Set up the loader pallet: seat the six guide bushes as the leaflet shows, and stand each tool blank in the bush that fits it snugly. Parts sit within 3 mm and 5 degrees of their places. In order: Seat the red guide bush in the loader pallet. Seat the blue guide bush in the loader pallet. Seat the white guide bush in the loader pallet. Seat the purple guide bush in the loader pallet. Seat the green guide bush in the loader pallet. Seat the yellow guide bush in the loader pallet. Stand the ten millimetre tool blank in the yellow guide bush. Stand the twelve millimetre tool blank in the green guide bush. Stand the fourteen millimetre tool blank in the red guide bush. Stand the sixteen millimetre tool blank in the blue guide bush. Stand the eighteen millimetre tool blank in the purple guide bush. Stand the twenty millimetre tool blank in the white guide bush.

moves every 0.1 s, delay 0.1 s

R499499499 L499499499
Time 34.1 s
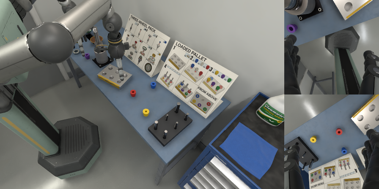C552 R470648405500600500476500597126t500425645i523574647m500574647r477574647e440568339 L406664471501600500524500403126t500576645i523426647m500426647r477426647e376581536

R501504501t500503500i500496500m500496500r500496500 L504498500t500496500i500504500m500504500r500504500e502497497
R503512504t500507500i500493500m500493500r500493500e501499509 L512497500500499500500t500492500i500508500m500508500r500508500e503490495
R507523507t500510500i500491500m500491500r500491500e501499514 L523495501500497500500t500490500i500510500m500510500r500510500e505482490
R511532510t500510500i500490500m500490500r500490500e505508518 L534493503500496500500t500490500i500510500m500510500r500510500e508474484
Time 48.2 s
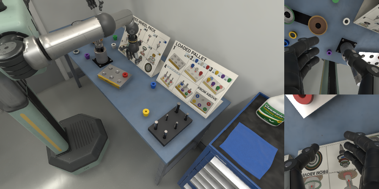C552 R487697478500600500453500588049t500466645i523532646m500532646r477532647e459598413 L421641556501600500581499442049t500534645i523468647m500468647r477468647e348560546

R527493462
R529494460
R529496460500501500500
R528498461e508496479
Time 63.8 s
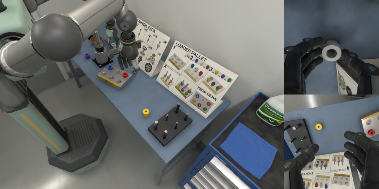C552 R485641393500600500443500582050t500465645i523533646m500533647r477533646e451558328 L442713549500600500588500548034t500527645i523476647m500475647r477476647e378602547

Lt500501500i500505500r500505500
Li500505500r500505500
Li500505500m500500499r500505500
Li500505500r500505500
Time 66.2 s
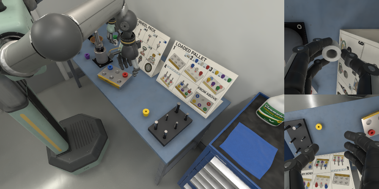C552 R485641393500600500443500582050t500465645i523533646m500533647r477533646e451558328 L449693530500600500582499557032t500526644i523492646m500476646r477491647e381592544

L511487452500494500500
L509491451500493500500
L508493451499493500500e524492478
L507496450499494500500e525489475
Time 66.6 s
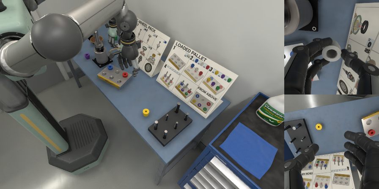C552 R485641393500600500443501582050t500465645i523533646m500533647r477533646e451558328 L454688508500600501576499565032t500526644i523492646m500476646r477491647e390591538

L505498449500494500500t500486496r500509496e524497476
L502503450500494500500t500487496r500508496e523505477
L501507452499494500500e522507476
L500512453499494500500i500506498r500508497e522512475
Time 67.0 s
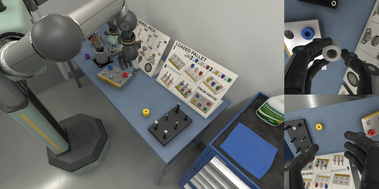C552 R485641393500600500443500582050t500465645i523533646m500533647r477533646e451558328 L456689486500600500570500572032t500526644i523492646m500476646r477491647e400589527

L499518455500495500500
L498523466500496499500
L498525477499497499500
L498521488499498500500
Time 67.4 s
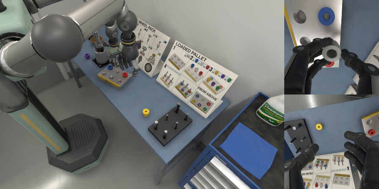C552 R485641393500600500443500582050t500465645i523533646m500533647r477533646e451558328 L456697468500600500564500577032t500526644i523492647m500476646r477491647e408595517

L498515496
L498507499500499499500
hold
L499499500
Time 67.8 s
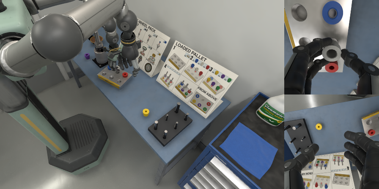C552 R485641393500600500443500582050t500465645i523533646m500533647r477533646e451558329 L456703466500600500562500578032t500526644i523492647m500476646r477491647e410600515

hold
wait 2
L498499501
L498499502
hold
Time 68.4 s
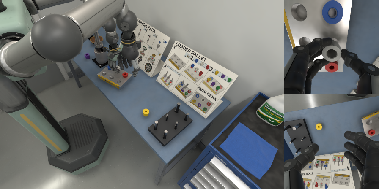C552 R485641393500600500443500582050t500465645i523533646m500533647r477533646e451558328 L456703466501600500562500578032t500526644i523492647m500476646r477491647e410600515

hold
hold
L498501500
L498503500
L498504499
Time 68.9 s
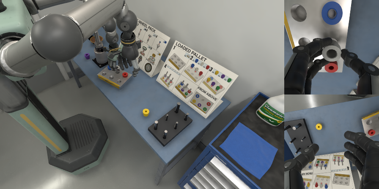C552 R485641393500600500443500582050t500465645i523533646m500533647r477533646e451558328 L456704466501600500562500578032t500526644i523492647m500476646r477491647e410600515

L498505500
L498505500
L499505501
L499505501
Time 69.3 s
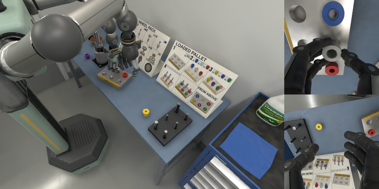C552 R485641393500600500443500582050t500465645i523533646m500533647r477533646e451558328 L456706466501600500562500578032t500526644i523492647m500476646r477491647e410602515

L498504501
L498504500
L499505500
L499505501
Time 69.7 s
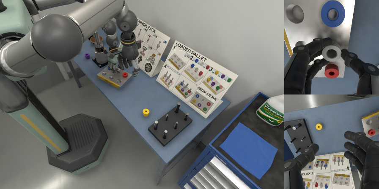C552 R485641393500600500443500582050t500465645i523533646m500533647r477533646e451558328 L456708466501600500562500578032t500526644i523492647m500476646r477491647e410603514

L498505501
L498504501
hold
Lt500485496i500506497m500508498r500509496
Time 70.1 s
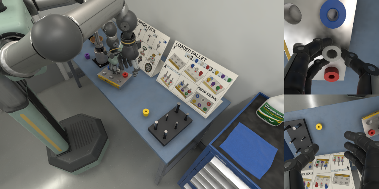C552 R485641393500600500443500582050t500465645i523533646m500533647r477533646e451558328 L456710466501600500562500578032t500526644i523493647m500476646r477491647e411605514

Lt500484495i500507497m500509497r500510496
Lt500482494i500508496m500510497r500511495
Lt500490498i500504499m500505499r500505498
Lt500499500i500499500m500500501r500499500
Lt500501500m500499500
Li500499500m500499500r500499500
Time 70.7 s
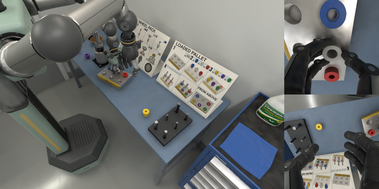C552 R485641393500600500443500582050t500465645i523533646m500533647r477533646e451558329 L456710466501600500562500578033t500527645i523492646m500476646r477490647e411605514

Lt500501500i500499500m500499500r500499500
Lt500501500i500498500m500498500r500498500
Lt500505500i500494500m500495500r500494500
Lt500510500i500485500m500491500r500486500
Lt500515500i500481500m500488501r500480500
L499500500t500515500i500478500m500489501r500476499
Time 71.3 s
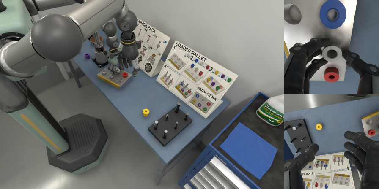C552 R485641393500600500443500582050t500465645i523533646m500533647r477533646e451558329 L456711466501600500562500578042t500531645i523486646m500471646r477485646e411605514

Lt500509500i500478499m500490500r500478498
Lt500501500m500491500r500490500
Lt500496500i500498500r500502501
Lt500494500i500506501r500507501
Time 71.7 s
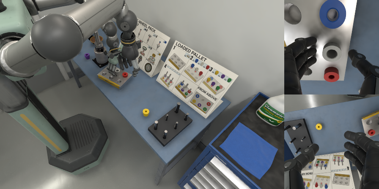C552 R485641393500600500443500582050t500465645i523533646m500533647r477533646e451558329 L456711466501600500562500578064t500543645i523461646m500461646r477460645e411605514

Lt500494500
Lt500495500m500499500r500504500
Lt500496500i500503500m500502500
Li500503500m500505500
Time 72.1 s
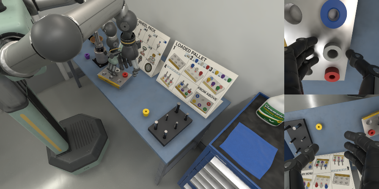C552 R485641393500600500443500582050t500465645i523533646m500533647r477533646e451558328 L456711466500600500562500578062t500537645i523465646m500457646r477467646e411605514

Li500504500m500506500
Lm500506500
Li500502500m500501500
Lm500503500
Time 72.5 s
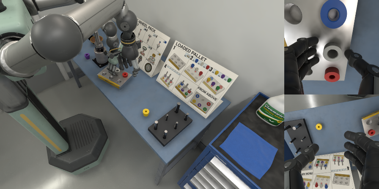C552 R485641393500600500443500582050t500465645i523533646m500533647r477533646e451558329 L456711466500600500562500578055t500535645i523467646m500463646r477467646e411605514

Lt500498500m500501500
Lt500493499i500503500m500504500r500503500
L499496501t500494499m500503500
L499488501m500502500
L499477504t500503500i500499500m500502500r500498500
L499470510t500504501
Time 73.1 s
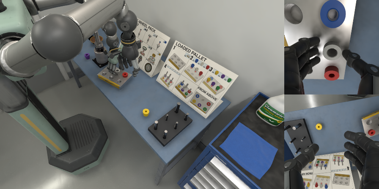C552 R485641393500600500443500582050t500465645i523533646m500533647r477533646e451558329 L456708466501600500562500578046t500530644i523469646m500466646r477470646e410604515

L500467521500499500500m500501500e491478512
L500470533e487478516
L500474543500498500500
L499480549
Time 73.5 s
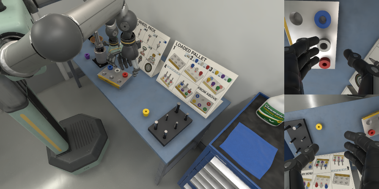C552 R485641393500600500443500582050t500465645i523533646m500533647r477533646e451558328 L457695475501600500562500579048t500533645i523468646m500467646r477468646e406594521

L498485549500498501500
L496488552
L494492551500498500500
L492495550
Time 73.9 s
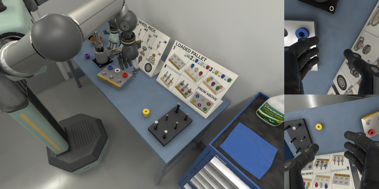C552 R485641393500600500443500582050t500465645i523533646m500533647r477533646e451558328 L456688497500600500560500580049t500534645i523468646m500467646r477468646e396590531

L488497550501498500500e479495517
L482498549501497500500
L475499544
L467501540500498500500
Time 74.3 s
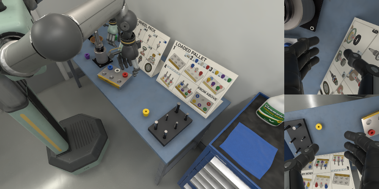C552 R485641393500600500443500582050t500465645i523533646m500533647r477533646e451558328 L452687519500600500557500582049t500534645i523468646m500467646r477468646e386588540

L460502534500498500500
L455501527500498500500
L452501519500498500500e458500517
L450502509500498500500
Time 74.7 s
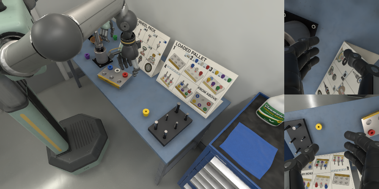C552 R485641393500600500443500582050t500465645i523533646m500533647r477533646e451558328 L435687535500600500554500584049t500534645i523468646m500467646r477468646e368589551

L448503499501497501500
L451505488
L454508479500498500500
L458510472500498500500e475507504
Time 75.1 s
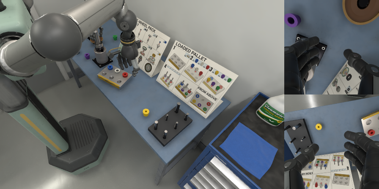C552 R485641394500600500443500582050t500465645i523533646m500533647r477533646e451558328 L413689536500600501552499586049t500534645i523468646m500467646r477468646e348591556

L463514468500498501500e485507503
L468519466e495509502
L475523470499499500500
L484525478499499500500
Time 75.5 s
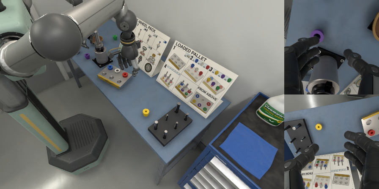C552 R485641393500600500443500582050t500465645i523533646m500533647r477533646e451558329 L396696522500600501549499587049t500534645i523468646m500467646r477468646e340595558

L490523487
L495516494
L498509498500500500500
L498503499
